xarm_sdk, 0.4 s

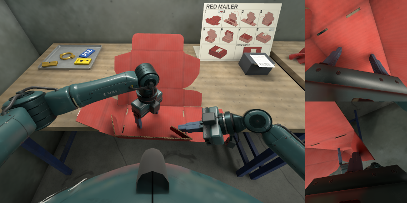R 366 -101 841, 18 86 -49, -98 20 0, 0. L 444 18 795, 1 1 -100, 73 -68 0, 84. Base. Head 0 48. Camera 107 0 1265, 67 0 -74, 0 -100 0
right.set_servo_cartesian([366.3, -100.9, 841.4, -179.5, 60.8, -101.0])
right.set_gripper_position(0)
left.set_servo_cartesian([443.9, 18.4, 794.9, 179.9, -0.6, 47.3])
left.set_gripper_position(653)
base.move(0.0, 0.0, 0.0)
head.move(0.0, 47.9)

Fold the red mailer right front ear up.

right.set_servo_cartesian([360.7, -94.2, 838.0, -179.9, 60.5, -96.1])
left.set_servo_cartesian([443.9, 18.5, 787.3, 179.5, -0.5, 47.3])
left.set_gripper_position(652)
base.move(-0.1, -0.1, 0.0)
